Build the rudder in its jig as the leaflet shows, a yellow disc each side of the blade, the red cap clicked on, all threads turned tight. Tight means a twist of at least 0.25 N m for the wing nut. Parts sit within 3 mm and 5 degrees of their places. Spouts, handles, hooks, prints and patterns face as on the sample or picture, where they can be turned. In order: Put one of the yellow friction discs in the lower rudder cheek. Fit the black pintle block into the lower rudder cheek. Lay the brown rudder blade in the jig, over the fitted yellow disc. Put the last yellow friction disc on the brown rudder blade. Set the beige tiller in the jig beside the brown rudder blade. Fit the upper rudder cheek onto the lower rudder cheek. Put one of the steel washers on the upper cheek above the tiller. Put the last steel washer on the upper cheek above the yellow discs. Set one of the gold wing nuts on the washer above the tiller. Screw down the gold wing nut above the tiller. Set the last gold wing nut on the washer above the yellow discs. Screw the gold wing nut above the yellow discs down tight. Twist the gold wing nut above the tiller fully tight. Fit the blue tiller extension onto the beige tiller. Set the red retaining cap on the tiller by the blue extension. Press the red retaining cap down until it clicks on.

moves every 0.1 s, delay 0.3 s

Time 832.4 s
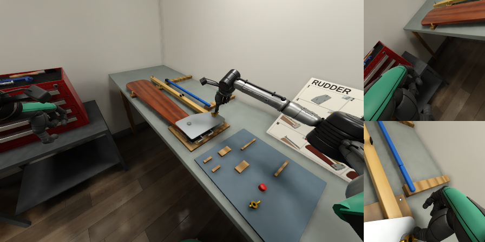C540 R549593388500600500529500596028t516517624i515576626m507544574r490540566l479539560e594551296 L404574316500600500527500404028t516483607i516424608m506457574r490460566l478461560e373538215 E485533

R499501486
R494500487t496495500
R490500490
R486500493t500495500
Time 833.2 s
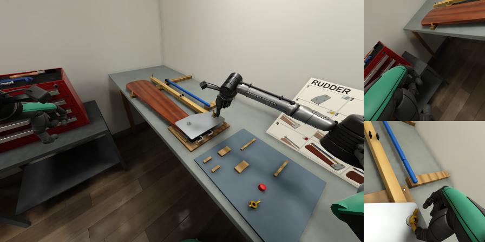C540 R547593379500600500529500596027t512518624i515576626m507544574r490540566l479539560e599550292 L404574316500600500527500404028t516483607i516424608m506457574r490460566l478461560e373538216 E485533

R492499512t505499501
R496500513t506501500
R501500514t506503500
R505499514t506505500
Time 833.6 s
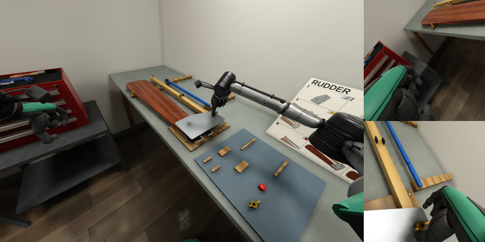C540 R542593382500600500529500596032t512513624i515576626m507544574r490540566l479539560e595551296 L404574316500600500527500404028t516483607i516424608m506457574r490460566l478461560e373538216 E485533

R509499511t504507500
R512500508t502509500
R515500504t500510499
R516500500t498510499
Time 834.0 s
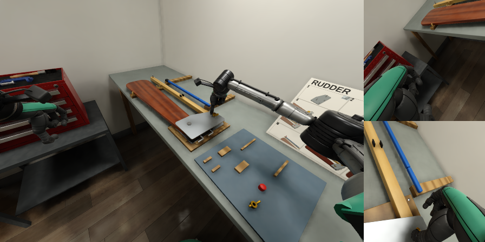C540 R543593387500600500528500596035t517510625i515576626m507544574r490540566l479539560e592551298 L404574316500600500527500404028t516483607i516424608m506457574r490460566l478461560e373538216 E485533

R516500496t497509499
R513500491t495506499
R510500488t493503500
R506501486t493500500
